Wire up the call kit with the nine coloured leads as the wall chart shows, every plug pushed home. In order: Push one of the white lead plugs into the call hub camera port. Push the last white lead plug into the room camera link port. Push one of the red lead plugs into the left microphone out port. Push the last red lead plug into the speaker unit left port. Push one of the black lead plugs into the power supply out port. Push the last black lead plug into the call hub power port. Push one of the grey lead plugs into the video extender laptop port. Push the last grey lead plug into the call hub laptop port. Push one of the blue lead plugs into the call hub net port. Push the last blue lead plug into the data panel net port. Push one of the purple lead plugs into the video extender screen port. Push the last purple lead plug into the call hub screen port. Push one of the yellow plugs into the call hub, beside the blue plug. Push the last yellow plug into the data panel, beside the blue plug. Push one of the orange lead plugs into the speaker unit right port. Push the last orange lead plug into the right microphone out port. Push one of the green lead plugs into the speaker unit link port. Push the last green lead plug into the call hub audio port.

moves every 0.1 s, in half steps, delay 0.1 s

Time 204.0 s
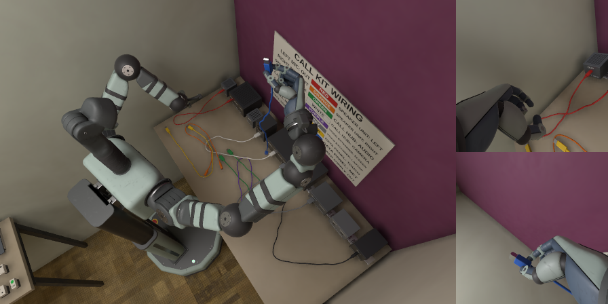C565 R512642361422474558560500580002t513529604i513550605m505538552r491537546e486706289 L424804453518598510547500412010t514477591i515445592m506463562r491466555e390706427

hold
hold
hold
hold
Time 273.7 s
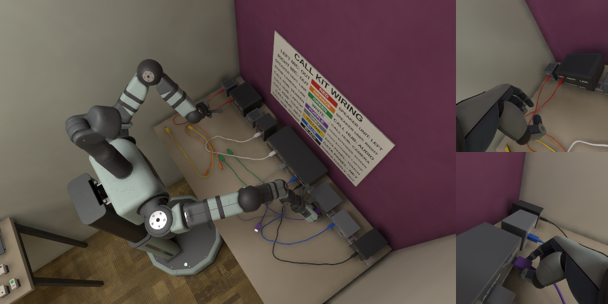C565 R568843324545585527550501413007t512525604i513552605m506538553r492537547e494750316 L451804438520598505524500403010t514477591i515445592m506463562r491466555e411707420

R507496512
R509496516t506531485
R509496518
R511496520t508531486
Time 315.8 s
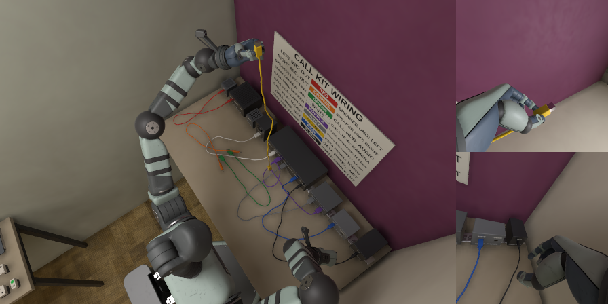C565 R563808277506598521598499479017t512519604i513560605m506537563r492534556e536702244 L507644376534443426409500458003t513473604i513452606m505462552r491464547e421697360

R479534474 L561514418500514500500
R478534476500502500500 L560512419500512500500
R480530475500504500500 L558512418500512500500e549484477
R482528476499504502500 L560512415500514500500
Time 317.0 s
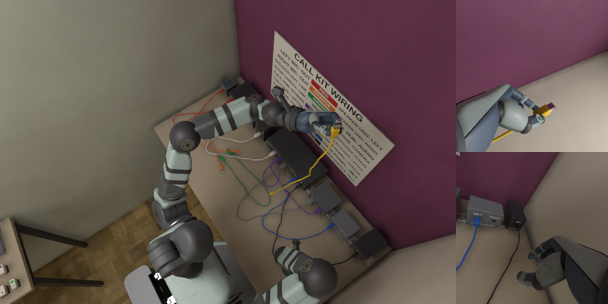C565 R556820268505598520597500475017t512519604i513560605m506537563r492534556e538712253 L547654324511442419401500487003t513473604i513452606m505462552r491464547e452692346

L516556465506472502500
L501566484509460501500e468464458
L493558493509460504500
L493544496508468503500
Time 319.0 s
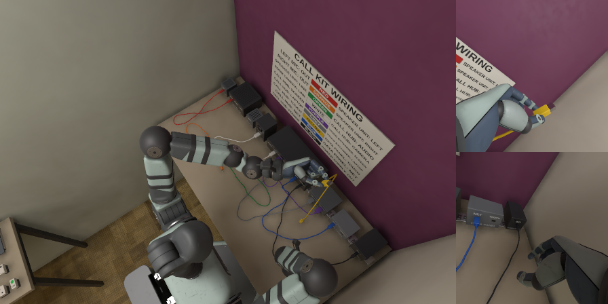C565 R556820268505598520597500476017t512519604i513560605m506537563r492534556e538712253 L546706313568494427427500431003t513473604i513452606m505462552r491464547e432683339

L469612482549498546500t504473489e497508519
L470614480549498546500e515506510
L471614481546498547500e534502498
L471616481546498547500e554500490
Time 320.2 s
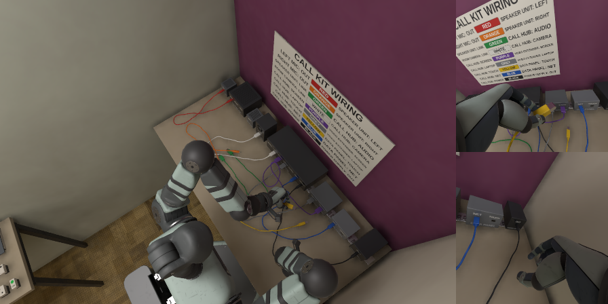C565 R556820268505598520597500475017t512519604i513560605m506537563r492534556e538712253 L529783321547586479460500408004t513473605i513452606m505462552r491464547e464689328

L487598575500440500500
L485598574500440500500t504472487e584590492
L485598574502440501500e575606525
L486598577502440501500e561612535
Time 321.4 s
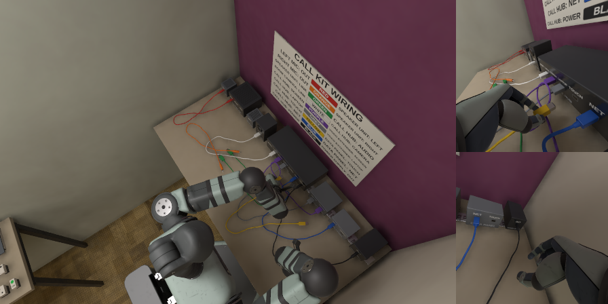C565 R556820268505598520597500475017t512519604i513560605m506537563r492534556e538712253 L527841363539587531561501421003t513473605i513452606m505462552r491464547e497744329

R498498499
hold
hold
hold
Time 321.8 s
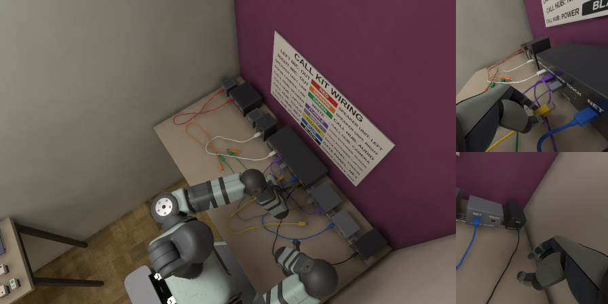C565 R556820268505598520597500476017t512519604i513560605m506537563r492534556e538711253 L527843363539587531561501421003t513473605i513452606m505462552r491464547e498746329

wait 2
R497500501 L498500503
L497500505
hold
L496498502
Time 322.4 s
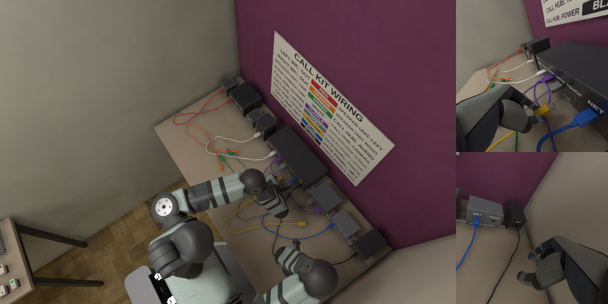C565 R556820268505598520597500475017t512519604i513560605m506537563r492534556e538712253 L527843364539587531561501421003t513473605i513452606m505462552r491464547e498746330

L497498501
hold
hold
L505498503497498501500
L513498509496498502500
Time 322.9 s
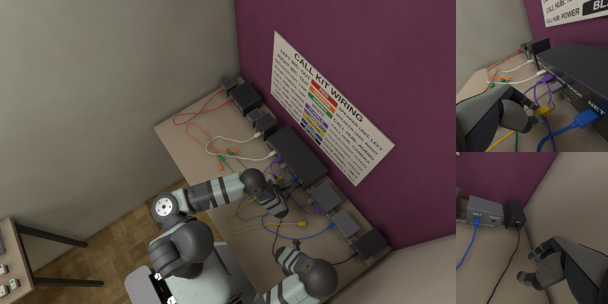C565 R556820268505598520597500475017t512519604i513560605m506537563r492534556e538712253 L527843364539586531561501421004t513473605i513452606m505462552r491464547e498746330

L522498514498500503500
L525498516497500505500
L522498514
L512498510
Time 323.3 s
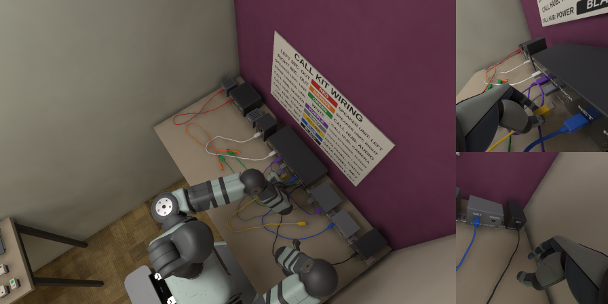C565 R556820268505598520597500476017t512519604i513560605m506537563r492534556e538712253 L532843367537588529561500421004t513473605i513452606m505462552r491464547e498747330

Lt503471487i506529484
hold
hold
hold
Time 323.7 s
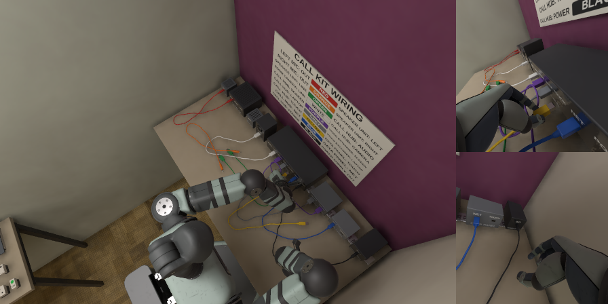C565 R556820268505598520597500475017t512519604i513560605m506537563r492534556e538712253 L534843368536589529562500421003t513473605i513452606m505462552r491464547e498748329

L502500504502502497500
L506500506503502495500
L507500507503502495500
L510498507
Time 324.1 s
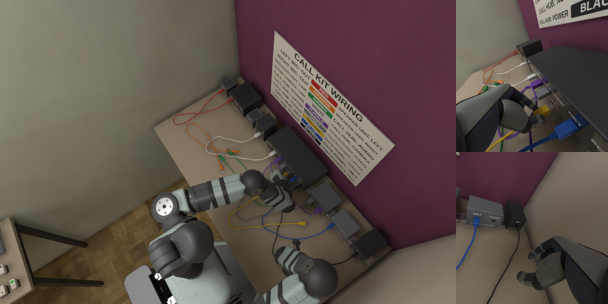C565 R556820268505598520597500476017t512519604i513560605m506537563r492534556e538712253 L535843369539587530561500421003t513473605i513452606m505462552r491464547e498748330

L512498508
L510498507
L504498505
L502498504
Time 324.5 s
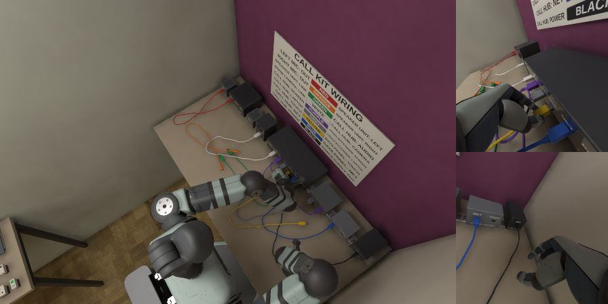C565 R556820268505598520597500476017t512519604i513560605m506537563r492534556e538712253 L537843370539587530560500420003t512473605i513452606m505462552r491464547e498750329

hold
hold
Lt505468484i507532481
L503500502t505466482i507534479
L507498504
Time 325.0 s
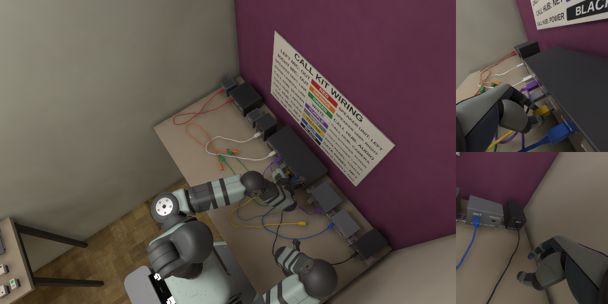C565 R556820268505598520597500476017t512519604i513560605m506537563r492534556e538712253 L537843371539587530560500420003t512473604i513452606m505462552r491464547e498750329

L511498505i508535479
L513498506
L513498506
L516498505
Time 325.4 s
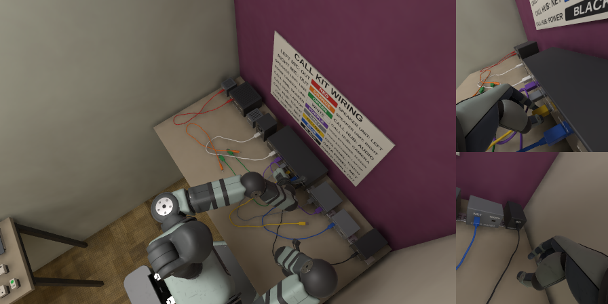C565 R556820268505598520597500476017t512519604i513560605m506537563r492534556e538712253 L538843371539587530561500421002t511471604i513451606m505462552r491464547e498751329

L519498508t507469484i508537478
L521498509
L522498507
L518500505
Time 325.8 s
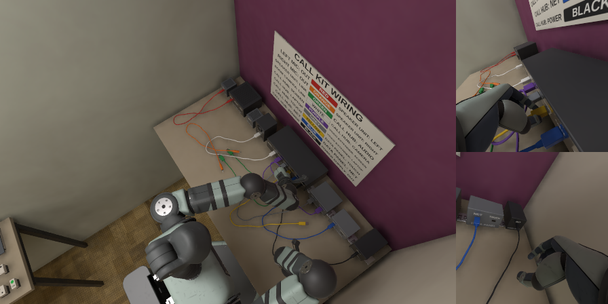C565 R556820268505598520597500476017t512519604i513560605m506537563r492534556e538712253 L540842372539587530561501421002t508470603i513450607m505462552r491464547e498752328

L518498505t510470485
Lt509469484
hold
hold
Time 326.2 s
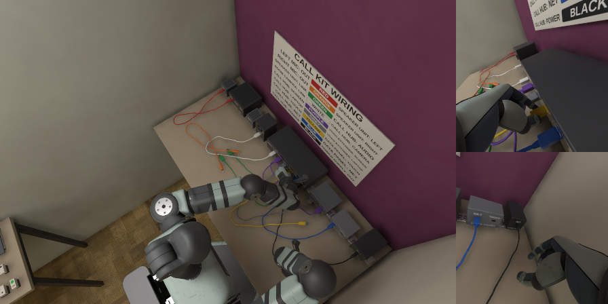C565 R555820268505598520597500476017t512519604i513560605m506537563r492534556e538712253 L541843372538587530561501421001t507469603i513449607m505462552r491464547e498753328

R506504499503510499500i500501500 L511496502501502498500t505484494i504521492
R511506498506522499500t501506499i500495499m500500499r500500499 L506496502500502500500t501500500i500501500
R519508496508538498500t501500500i499500500m499500500r500501500 L503496499497502501500t500501500i500499500
R527510496510552495500t501503500i500498500r500501500 L497494498496502502500t501501500
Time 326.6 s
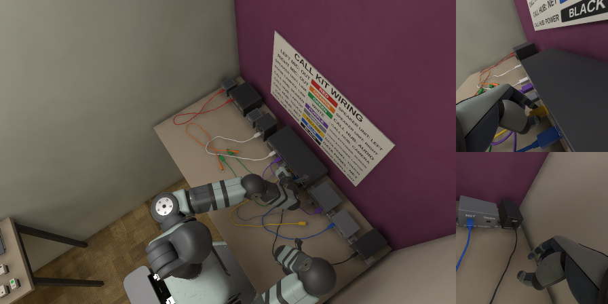C565 R558821268508597522593500464014t512521604i513558604m506537562r492534555e538713254 L541842372538588530561501421003t506470603i512447607m505462552r491464547e498753328

R527510496512558493500t501510498i501490498m500500498r500500498 Lt501501500i500501499
R526510493511562490500t500499500i500501500m500499500r500499500 L495494497498500503500t501501500i500501499
R528510494510564488500i499502501 L495492497498500503500t501505500i500497499m500500501
R529512495510564488500t499493501m500500501r500500501 L492488495t503509501i500494498m500500502r500501504
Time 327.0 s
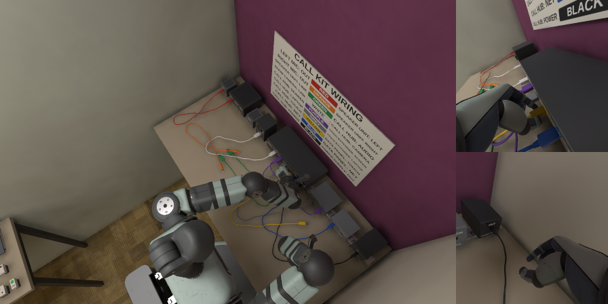C565 R565824267524594523568500427008t513525603i513555604m505536562r492534555e538717259 L541842372536589528560500420005t507472603i512445607m505462552r491464547e498751328

R528512497508562488500e512542515 L485480490499500502500t504507501i500495498m500501503
R528512497506562487500t500498501e508544517 L478470486499502502500t504503501i500498499m500501506r500501504
R528512497506562487500e493538529 L465454480500508500500i500501500m500500505r500501504
R527510499503556488500e489538531 L450438477500518500500m500500505r500501504
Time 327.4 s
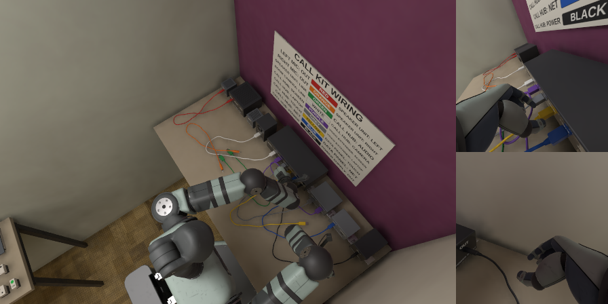C565 R572827266542590512527500404016t512519604i512559605m505537562r492534555e539726263 L537837370535590526559501419014t511479604i512441605m505463557r491465551e498745329

R519506500502542489500 L447426482499534502500i500502500m500500502
R510504499500526493500 L453422488498548503500m500500502
R504502498499512497500 L458430492498556506500t501500500m500500502r500500501
L462444497498562511500
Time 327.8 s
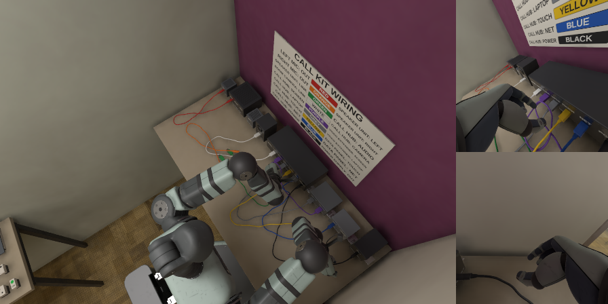C565 R577828266549587500499500400016t513519605i512559605m505537562r492534555e538732268 L528821366540590515533501406013t512478604i513442605m505463560r491466555e490723335

R498498499 L465462499498564513500
L467474500500562514500
L467476500502562516500
L467472500502562516500
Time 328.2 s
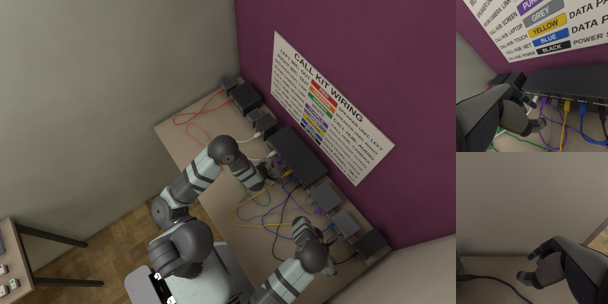C565 R577828266549587499499500400016t513519605i512559605m505537562r492534555e538733268 L520813365534594497487502401013t513478604i513443605m505463562r491466555e477708343

L468464498505560515500
L470462495506558513500
L477468495505544510500
L485478497504528505500e448494526
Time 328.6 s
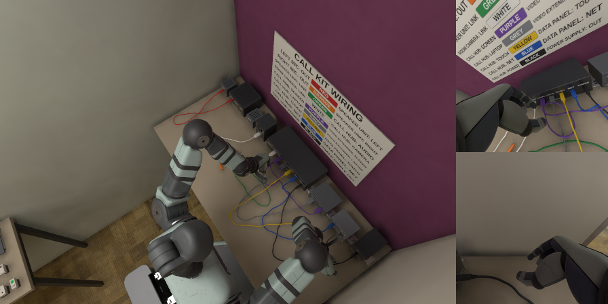C565 R577828266550587499499500400016t513519605i512559605m505537562r492534555e538733268 L513806365521597489446502416013t513478604i513443605m505463562r491466555e458699352

L495490497501514503500
hold
hold
hold
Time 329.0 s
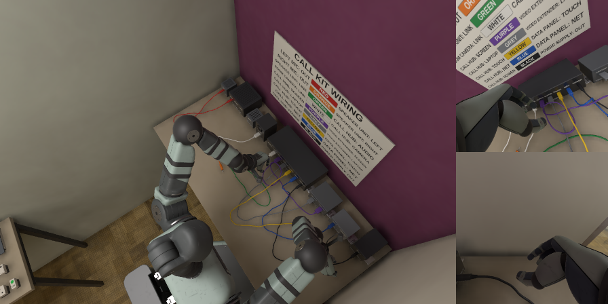C565 R577828266549587499499500400016t513519605i512559605m505537562r492534555e538733268 L512804365518598487439501421013t513478604i513443605m505463562r491466555e451698355

L497498498
hold
R499498497
R501498496
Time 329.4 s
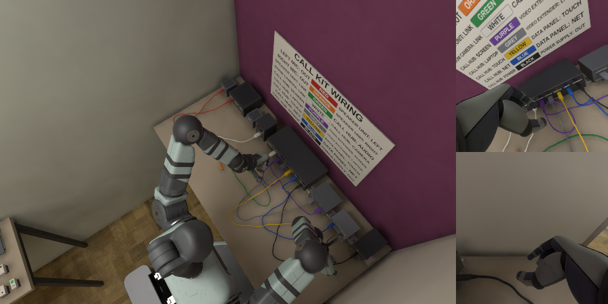C565 R577828266549587499499500400016t513519605i512559605m505537562r492534555e538733268 L512804365518598487439501421013t513478604i513443605m505463562r491466555e451698355

hold
hold
hold
B500503500
B500511500
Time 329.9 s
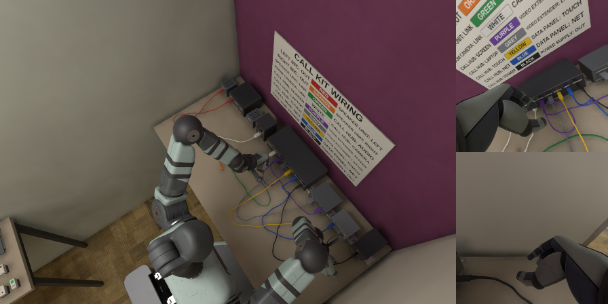C565 R577828266549587499499500400016t513519605i512559605m505537562r492534555e538732268 L512804365518598487439501421013t513478604i513443605m505463562r491466555e451698355

B499522501
B498533502
B498543502
B498550502
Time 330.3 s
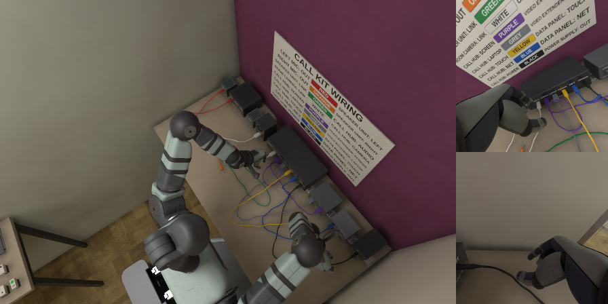C565 R573828272549587500499500400016t513519605i512559605m505537562r492534555e533732275 L508804371518598488439501421013t513478604i513443605m505463562r491466555e445698363

B498555502
B498556502
B498556502
R501500496 B498553502
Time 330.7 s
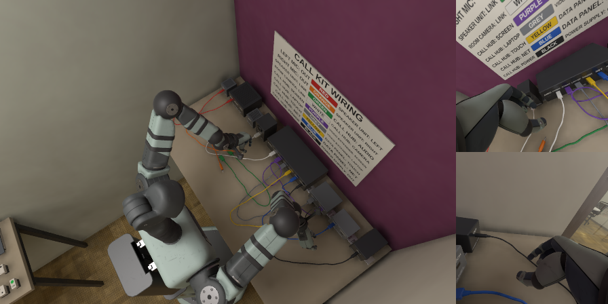C565 R558828293550587500500500400016t513519605i512559605m505537562r492534555e519732294 L493804392518598488440501420013t513478604i513443605m505463562r491466555e431698381

B499547502
B499539501
B499529501
B499518501
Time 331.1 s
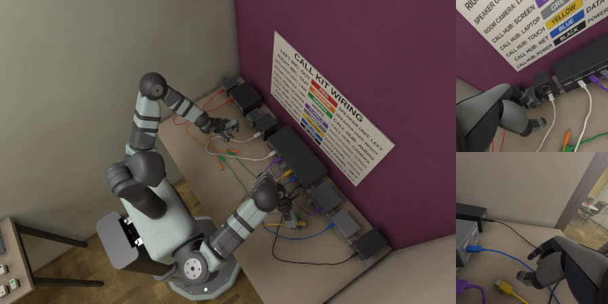C565 R546828311550587500501500400016t513519605i512559605m505537562r492534555e507732312 L479804410519597487440501420013t513478604i513443605m505463562r491466555e419698398

hold
hold
hold
hold
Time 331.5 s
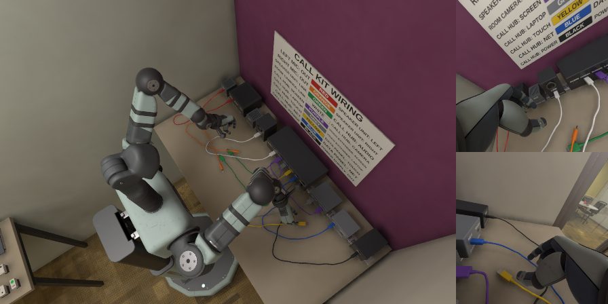C565 R544828314549587500501500400016t513519605i512559605m505537562r492534555e505732315 L477804413518598488440501420013t513478604i513443605m505463562r491466555e416698402

hold
hold
hold
hold
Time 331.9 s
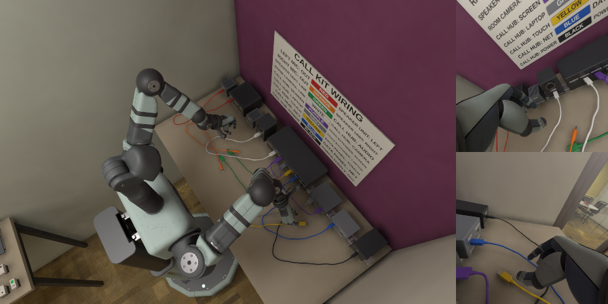C565 R544828314549587500501500400016t513519605i512559605m505537562r492534555e505732316 L477804413518598488440501420013t513478604i513443605m505463562r491466555e416698402

hold
R501510496
R499520494
R499534494
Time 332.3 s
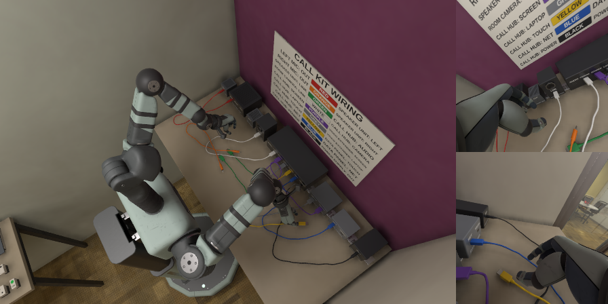C565 R544829314549587500501500400016t513519605i512559605m505537562r492534555e505733316 L477804413518598488440501420013t513478604i513443605m505463562r491466555e416698402

R500542493501500498500
R500538493
R501526496
R501512496
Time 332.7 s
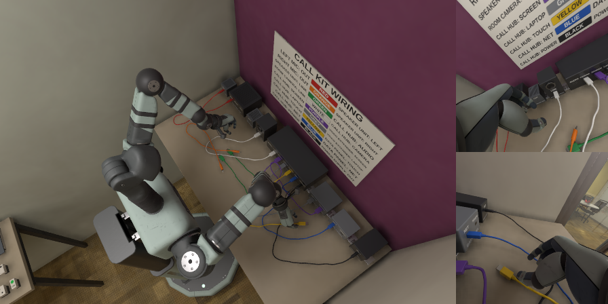C565 R544837313550587500501500400016t513519605i512559605m505537562r492534555e505740317 L477804413518598488440501420013t513478604i513443605m505463562r491466555e416698402

hold
R499498497500502500500
hold
hold
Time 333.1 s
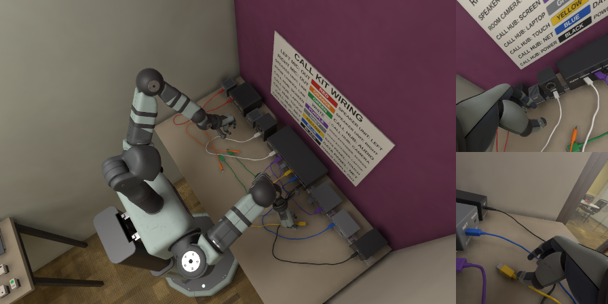C565 R544839313550587500500500400016t513519605i512559606m505537562r492534555e506742317 L477804413518598488440501420013t513478604i513443605m505463562r491466555e416698402

R508514498
R520530499500502500500
R529544500500504500500
R529552500500504500500
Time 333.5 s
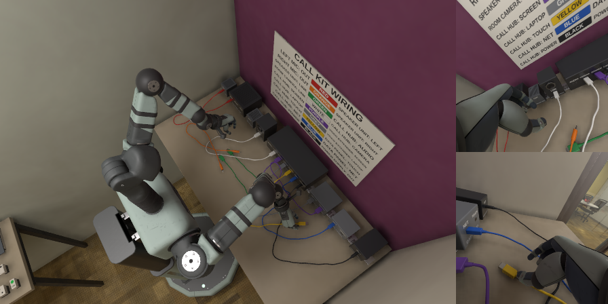C565 R546842313550587499499500400016t513519605i512559605m505537562r492534555e506745317 L477804413518598488440501420013t513478604i513443605m505463562r491466555e416698402

R516544498
R504532498
R499518497
R497510498503500499500
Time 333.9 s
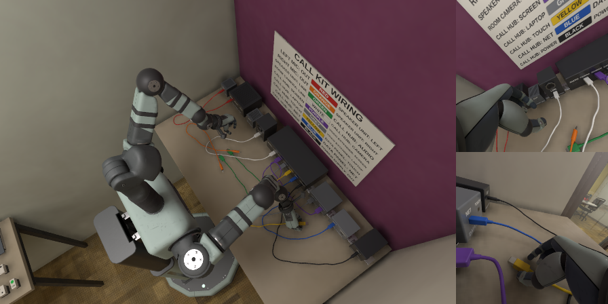C565 R551852313550587498497499400016t513519605i512559605m505537562r492534555e505756318 L477804413518598488440501420013t513478604i513443605m505463562r491466555e416698402

hold
hold
Ri500501500
hold
Rt500503500i500498500
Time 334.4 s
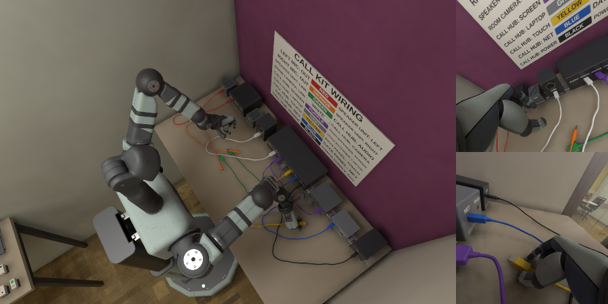C565 R550852313550586499497500400015t513520605i513559605m505537562r492534555e505757318 L477804413518598488440501420013t513478604i513443605m505463562r491466555e416698402

R498502499t500506500i500495500
R499500497
R498498499t500505500i500495500
R498498499500500500500t500505500i500495500
Rt500505500i500495500
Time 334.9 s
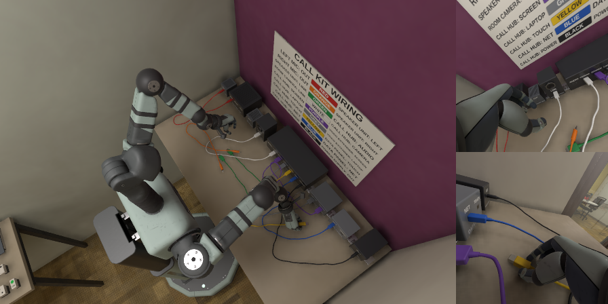C565 R550852313550587499497500400007t513525605i513554606m505537562r492534555e505756318 L477804413518598488440501420013t513478604i513443605m505463562r491466555e416698402

Rt499505500i500494500
Rt500505498i501494498
R499500497t501515494i502484494m500500498r500500498
Rt503525488i505476488m500500497
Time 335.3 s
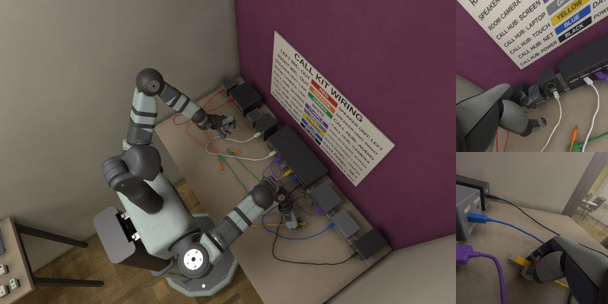C565 R550852313550587499497500400004t513527605i513551606m505537562r492534555e505756318 L477804413518598488440501420013t513478604i513443605m505463562r491466555e416698402

Rt503528487i505475487r500500497
Ri505474487m500500497
Rt502520492i504481492r500500498
Rt501512496i502488496m500500497r500500498
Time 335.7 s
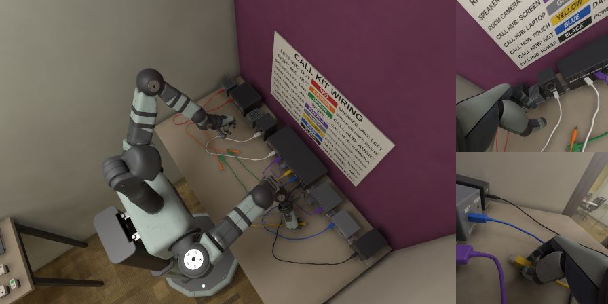C565 R550852313550587499497500400002t513529604i513550605m505537559r492534552e505757318 L477804413518598488440501420013t513478604i513443605m505463562r491466555e416698402

R498492499r500500498
R499482497m500500497r500500498
R503460488500496500500r500500498
R511442473500488500500
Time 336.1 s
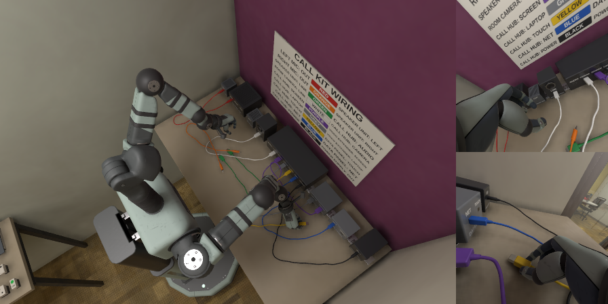C565 R551850313550587499498500400003t513529604i513551606m505537556r492534550e505755318 L477804413518598488440501420013t513478604i513443605m505463562r491466555e416698402

R528436447500476500500t502514495i502486495m500500498r500501498
R541444421500462500500t502513496i502487495
R551464402500452500500t502516495i502485494m500501498
R556488398500448500500t502513496i502487496r500501499
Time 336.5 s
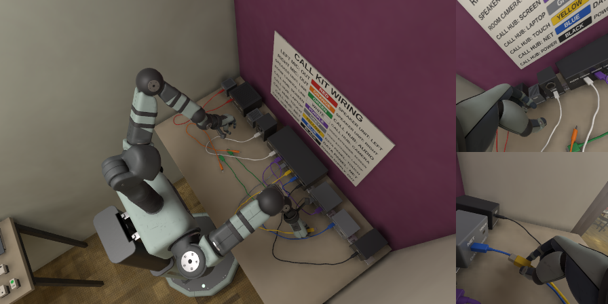C565 R557837301549587510520500402003t513528604i513551605m505537554r492535548e511738309 L477804413518598488440501420013t513478604i513443605m505463562r491466555e416698402

R555510419501456498500t501516494i502485494
R550522447501468498500t502519493i503482493r500501499
R544524481500482500500t502521491i504479491
R534520506t503523490i505477489
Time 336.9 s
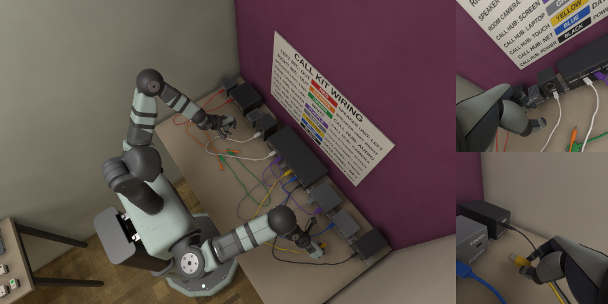C565 R569840286544587524547500412003t513529604i513551605m505538553r492536547e519734295 L477804412518598488440501420013t513478604i513443605m505463562r491466555e416698402

R523512513t502522491i504479491
R511504509t501513496i502487495
R505500503501500498500t501512496
R500498500
